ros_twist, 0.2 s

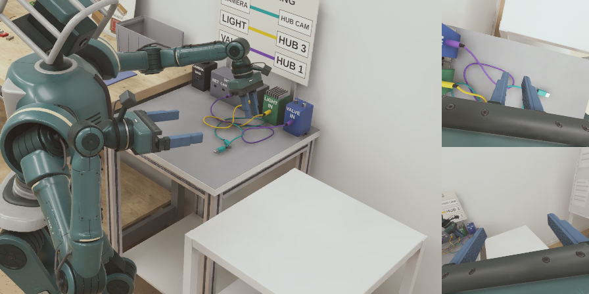R 376 -271 427, 86 50 -7, 50 -86 8, 110. L 525 385 119, 28 -23 -93, -63 -77 0, 24. Base. Camera 490 -1444 1100, -3 85 -52, 100 7 6

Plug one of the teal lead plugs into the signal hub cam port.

right_twist: {linear: {x: 0.000, y: 0.000, z: 0.000}, angular: {x: 0.00, y: 0.00, z: 0.00}}
right_gripper: {position: 0.110}
left_twist: {linear: {x: -0.100, y: -0.062, z: -0.027}, angular: {x: 0.04, y: 0.00, z: -1.84}}
left_gripper: {position: 0.024}
cmd_vel: {linear: {x: 0.000, y: 0.000}, angular: {z: 0.00}}
